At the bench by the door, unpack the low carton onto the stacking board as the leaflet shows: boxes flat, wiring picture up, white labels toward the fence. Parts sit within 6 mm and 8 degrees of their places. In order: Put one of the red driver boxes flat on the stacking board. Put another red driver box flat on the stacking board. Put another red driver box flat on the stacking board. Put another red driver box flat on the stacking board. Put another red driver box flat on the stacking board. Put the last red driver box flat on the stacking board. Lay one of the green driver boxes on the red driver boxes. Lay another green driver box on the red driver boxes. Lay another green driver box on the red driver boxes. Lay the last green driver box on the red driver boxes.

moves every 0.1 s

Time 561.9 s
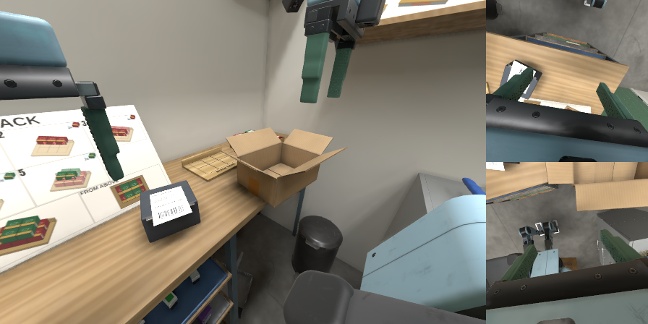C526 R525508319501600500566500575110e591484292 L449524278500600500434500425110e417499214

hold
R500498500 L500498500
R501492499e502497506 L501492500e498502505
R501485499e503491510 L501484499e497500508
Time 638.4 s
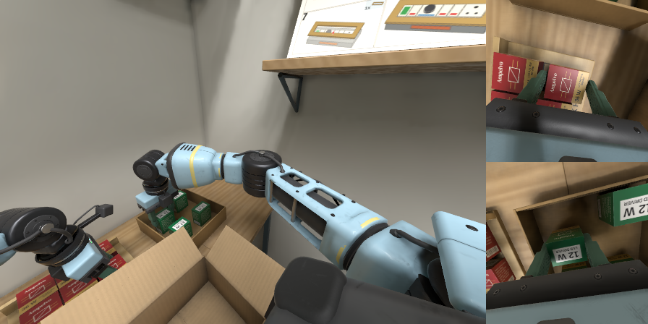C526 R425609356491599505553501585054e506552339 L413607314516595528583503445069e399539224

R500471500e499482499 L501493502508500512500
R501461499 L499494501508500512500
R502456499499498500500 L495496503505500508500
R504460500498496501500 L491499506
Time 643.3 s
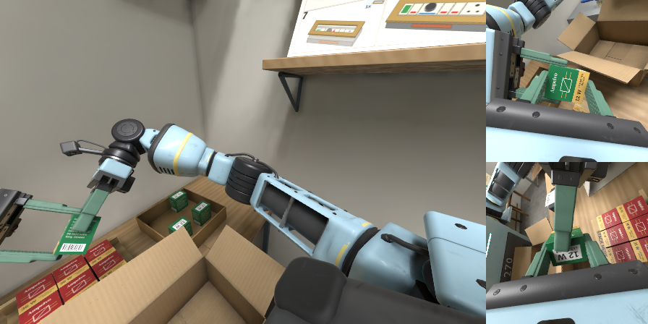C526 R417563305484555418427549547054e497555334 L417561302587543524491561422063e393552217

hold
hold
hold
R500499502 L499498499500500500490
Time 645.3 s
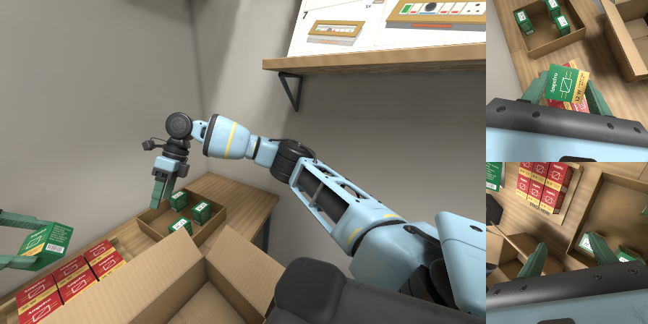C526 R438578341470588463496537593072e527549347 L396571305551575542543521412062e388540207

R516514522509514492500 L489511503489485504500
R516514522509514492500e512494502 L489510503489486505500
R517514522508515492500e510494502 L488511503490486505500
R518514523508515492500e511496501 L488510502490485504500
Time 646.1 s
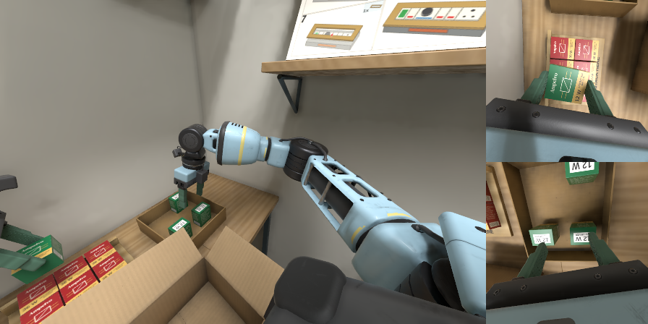C526 R452592360485599497542510590072e535548349 L386582307524592532576503435062e393535215

R513509516507511494500 L492507501492489503500
R509506511505507496500 L495505501495493502500
R504503505502504498500 L497502500
L499501500499499501500
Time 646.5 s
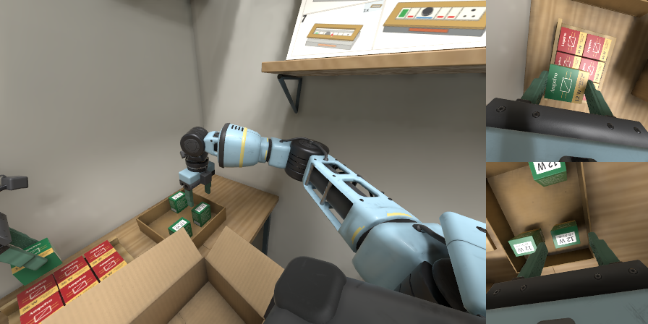C526 R456595365491599505554500584072e536548349 L383584307518595526583500444062e396535219

hold
hold
R499513497500499500497 L501512499500500499500
R497526495500498501500 L502525499
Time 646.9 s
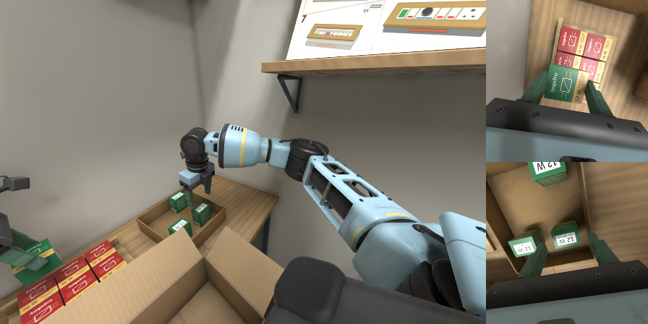C526 R456597365491599505553500585069e536549349 L383586307517595526583500445062e396535219

R497531496 L501531499
R499527499 L500526500
R501520500 L500518500
R501513500 L500510500
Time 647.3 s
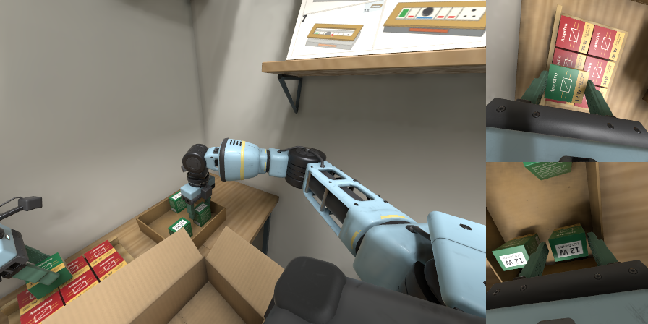C526 R456608364491599505552501585069e536554349 L384596307518595526583499445062e395541219

R500506500 L500504500
hold
hold
R500500500500500500477 L500500500500500500510
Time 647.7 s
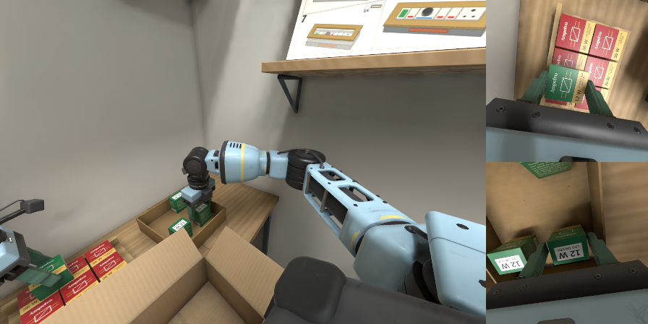C526 R456610364490599505552501585069e536555349 L384598307518595526583500445062e394542219

L500500500500500500507
hold
hold
R500499499 L500498500
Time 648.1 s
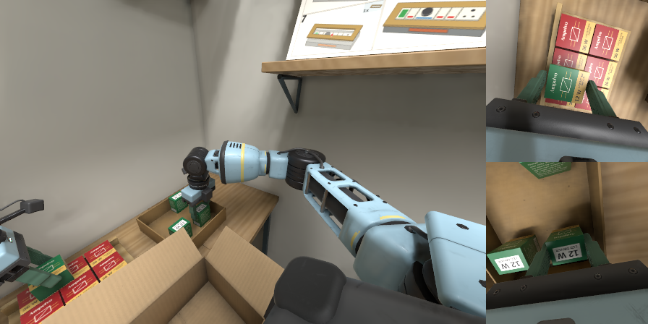C526 R456610364491599505552500585054e536555349 L384598307518595526583500445069e394542219

R500491499 L500488500
R500480500 L501478500501501499515
R500464500e498482500 L503475500504505499500
R499454499 L505479499506508498500
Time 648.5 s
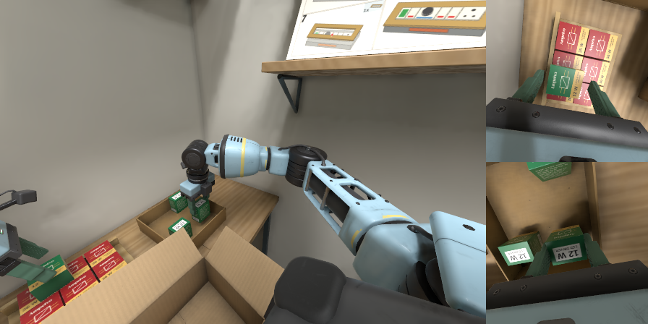C526 R456602363490599505552501585054e536551349 L384591307519594528582500442083e394538218

R495457494498497501500 L507482498508511497500
R491469487496492503500 L508487498510513496500
R486480481494488506500 L508489498510514495500
R483488477492486508500 L508489498510514496500
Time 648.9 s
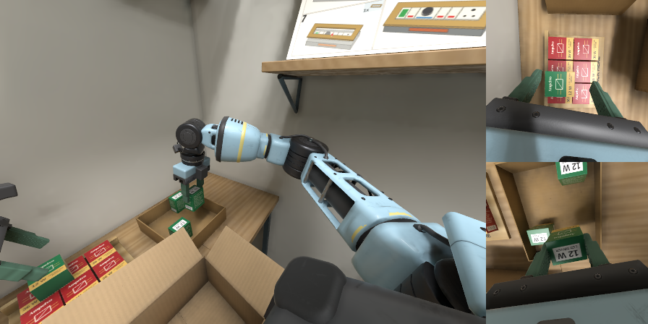C526 R452587359485599499543507590054e535546349 L387584306530589535570505429084e391539212

R482491475491485508500 L509489498510514496500
R482491475491485508500e494501499 L509489498510513496500
R482491475491485508500 L509488498510513495500
R482490475492485509500 L509488497510514495500
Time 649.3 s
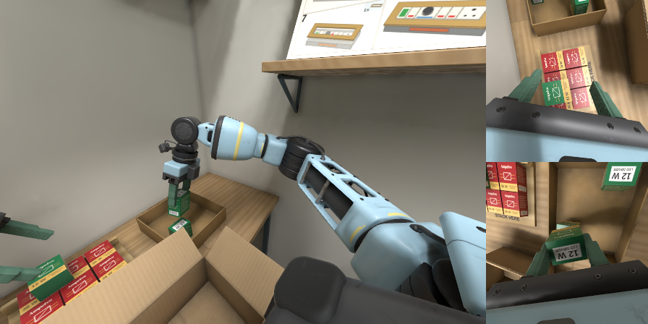C526 R444583348475595482520524595054e532547348 L391579305542581541555513417084e388542209

R483490475492485509500 L509489497510514496500
R483490475491485508500 L509489497510513496500
R483491474491485508500 L509489497510513496500
R483491475491485508500 L508488497510514496500
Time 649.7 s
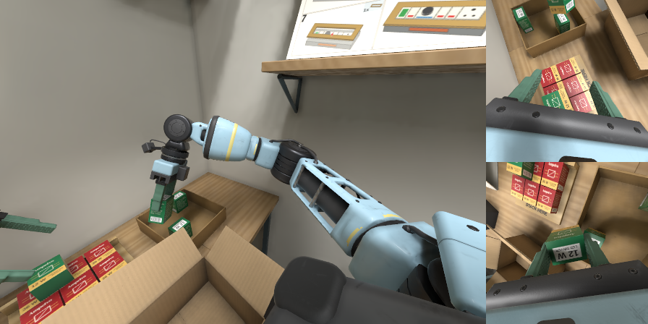C526 R437578337470588464495536593054e526550347 L395574304555571543538524411084e387545207

R484490475491485508500 L508488496510514496500
R484489475491485508500e484503495 L509489496510514496500e501503503
R484490474492486508500 L509488496510514496500
R484489475492486508500 L509488496510513496500
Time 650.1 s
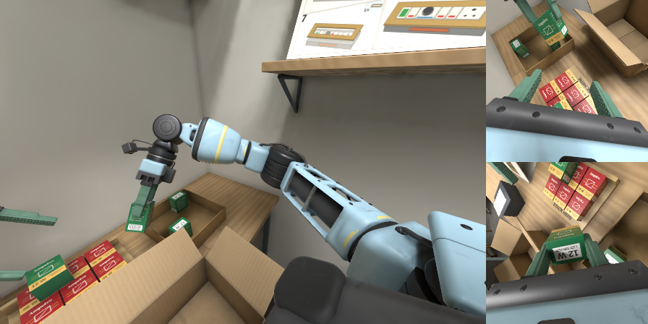C526 R430574326469579447470546584054e519552345 L399569302568562540521536409084e388547209

R485490475491485508500 L509489496509513495500
R485489475491485509500 L508489496509514496500
R485490475492485508500 L508488496510514496500
R485489475492485508500 L509488495510514496500
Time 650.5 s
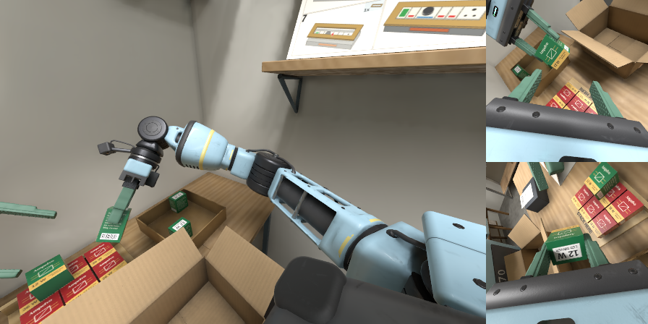C526 R423569316474567431447550568054e509555341 L402564300579552533505549413084e390549212

R486489475491485508500 L508488495510513496500
R487490477492486508500 L507489496509512496500
R489492482494490506500 L506492497507510497500
R493495488496493504500e487496492 L505495498504507498500
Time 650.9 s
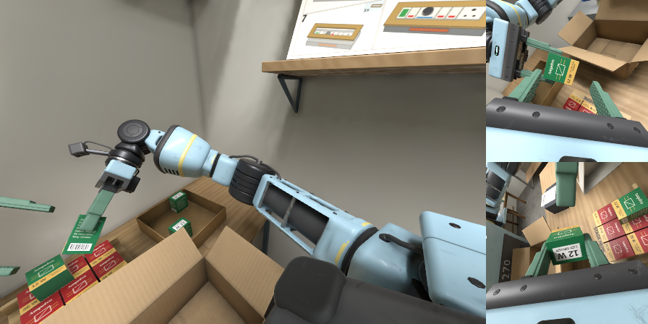C526 R417565306482557419429550551054e499557335 L405559299586544525493560420084e393549217

R497497494e494497496 L502498498502503499500
R499499498499499501500e498499499
hold
L500500501
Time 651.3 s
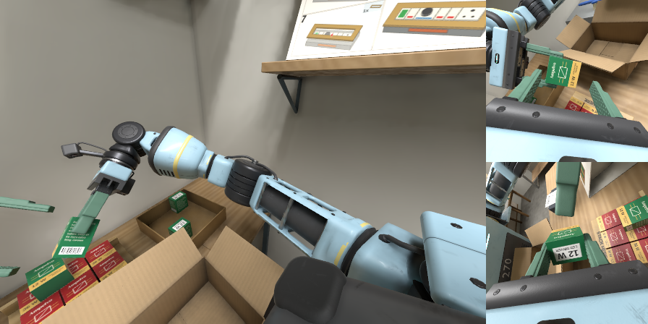C526 R416565305484554418427549547054e497556334 L406559298588542523491562422084e393550218

hold
hold
L509502504
L518505508499500501500
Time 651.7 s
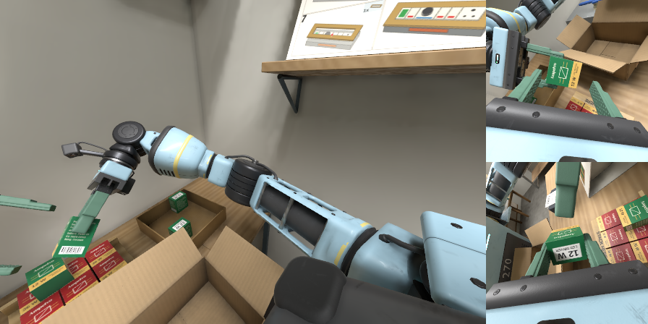C526 R416565305484554418427549547054e497556334 L407559299587542523491561422084e393550218

L521507508
L518507506
L513505504
L508503502
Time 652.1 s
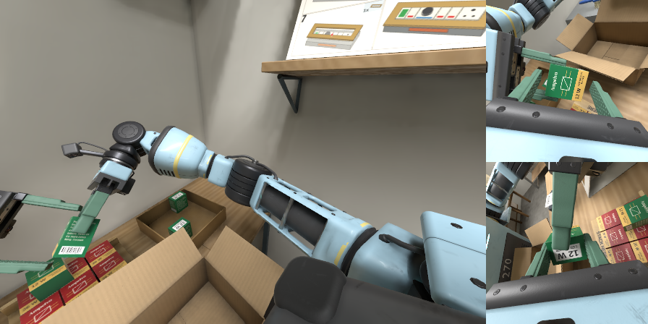C526 R416565305484554418427549547054e497556334 L415562302587544523490561421084e393552218

hold
L501501500
hold
L500500500500500500470
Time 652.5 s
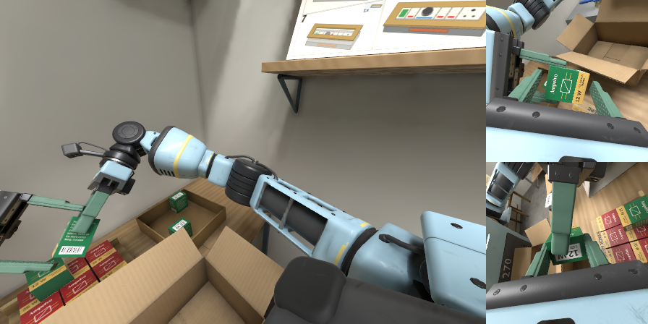C526 R416565305484554418427549547054e497556334 L416562302587543523490561421084e393553218

hold
hold
hold
hold
hold
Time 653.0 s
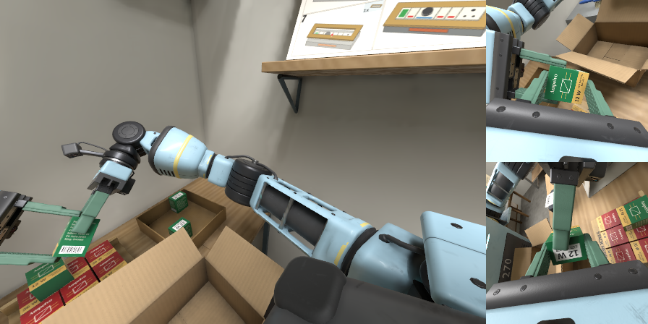C526 R416565305484554418427549547054e497556334 L416562302587543523490561421062e393553218

R500500500500500500517
hold
hold
hold
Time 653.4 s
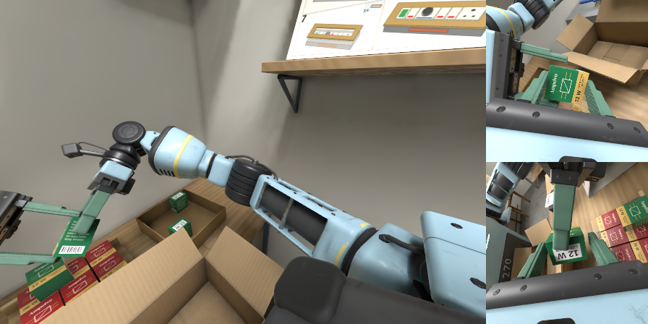C526 R416565305484554418427549547071e497556334 L416562302587544523490561421062e393553218

R501495506 L495496497
R502488516500500499500 L486488491500499500500
R504488521502502497500 L483485481498496501500
R506497520505507495500 L487491470495492501500e478496458
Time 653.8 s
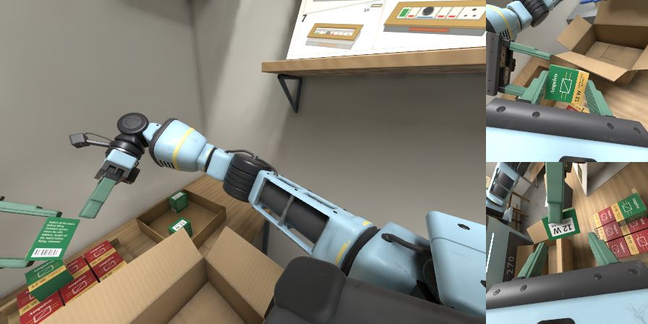C526 R418561311483556419430550550071e496552333 L411558296586545525493559419062e390551213

R508506518507510493500 L491498461493489502500e474498444
R510511516508512491500 L494502456491486502500
R510514516508513490500 L496504454490485502500
R510514516509513490500 L496504453489485502500
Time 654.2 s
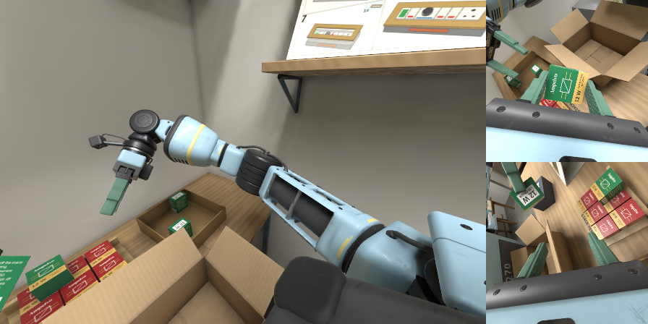C526 R422566319478568430447552567071e504552338 L408559278578552536509547412062e380550187

R510514515509513490500 L496504457489485503500
R510514516508514490500 L496505462489485503500
R511514516508513490500 L495507473490486503500
R511514516509513490500 L494509486489486503500e502489476
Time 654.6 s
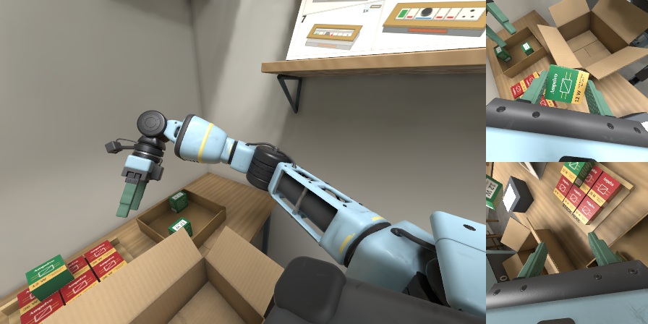C526 R426572325477580444470549582071e510551342 L406562263566561543528534410062e379548167

R510514516509513490500 L493510501489486503500
R511514516508513490500e511493504 L492512516489485504500
R511514516508513490500e510493503 L491514528489486505500
R511513516508513490500e508492503 L490515537489486505500
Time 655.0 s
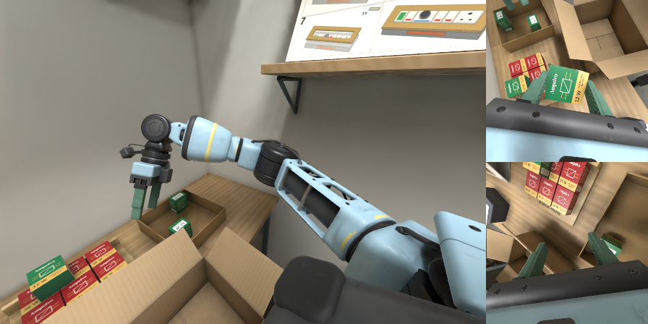C526 R431579332480589459494541591071e515549344 L403568272553572545545521413062e379543169

R512514516509513490500e507495503 L489515543489486505500
R512513516509513490500e505497502 L489516544488486505500
R512511516508513490500e503496501 L490513544489486505500
R512514515508513489500e502496500 L490515543489486505500
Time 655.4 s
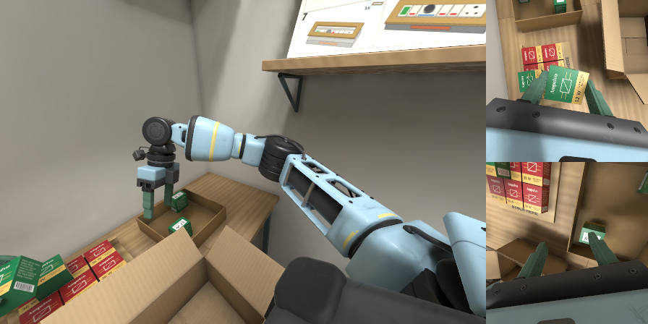C526 R437583338488596473518528594071e518545344 L399573290539583541561510422062e382537189

R512514515509513490500e501496500 L490516543489486505500
R512511514509513490500e501494499 L490514544489485505500
R512513512508513490500 L491515542489486505500
R509513507507512491500 L491515538490488505500
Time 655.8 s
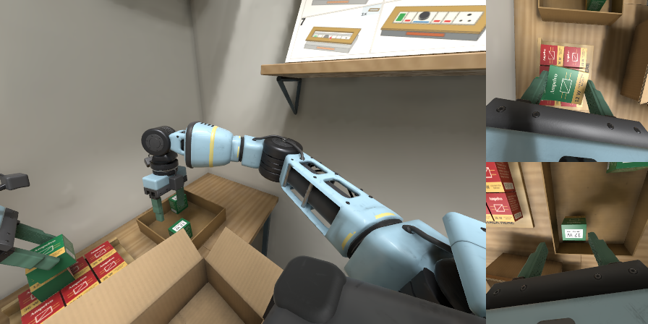C526 R441590344497599486537514592071e517545344 L394580307527590534575502433062e391536212

R507512503506511491500 L491514535491489505500
R505510498506510492500 L493509528493491504500
R504509495505509493500 L497507519495493502500
R502505496503505496500 L498503510
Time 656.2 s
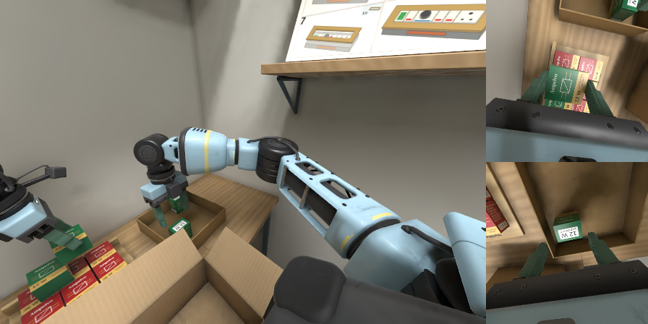C526 R443595343509599494553500585071e515545343 L391585319518595526583499445062e405538231

hold
L499500500500500501500
hold
hold
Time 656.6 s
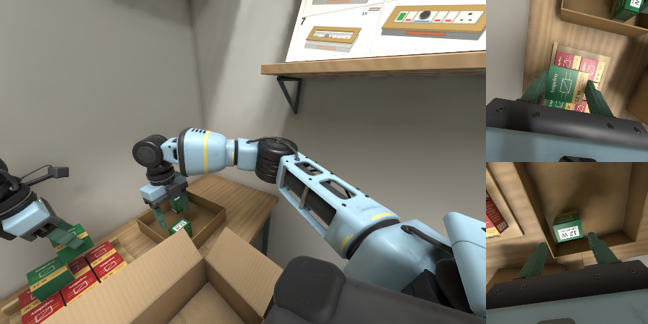C526 R443595343509599494553500585071e514545343 L391585319517595526583500445062e406539232

R502514502e503513503 L501513500
R503528503e505519504 L501526501500500499500
R502533502e502517502 L500530501
R499525501e500509500 L500522501
